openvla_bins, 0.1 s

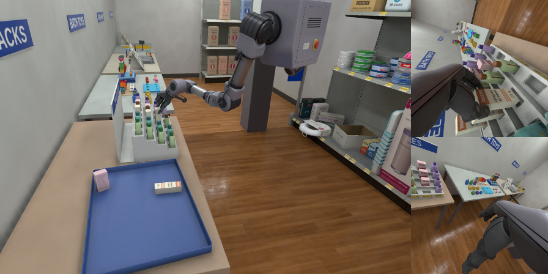R 242 -491 1628, -3 90 44, -71 -33 62, 96, tips 15 -12 123, 26 105 124, 5 106 125, -16 106 122, -40 102 103. L -274 -160 1511, -59 77 24, 23 44 -87, 36, tips 15 -19 124, 23 -70 125, 5 -71 125, -12 -42 56, -28 -40 51. Base. Camera 742, 3 -90 -44

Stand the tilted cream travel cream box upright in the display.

128 128 128 128 128 128 255 128 128 128 128 128 128 128 128 128 128 128 128 128 128 128 128 133 130 128 128 128 57 128 128 128 128 128 128 128 128 128 128 128 128 128 128 128 128 128 128
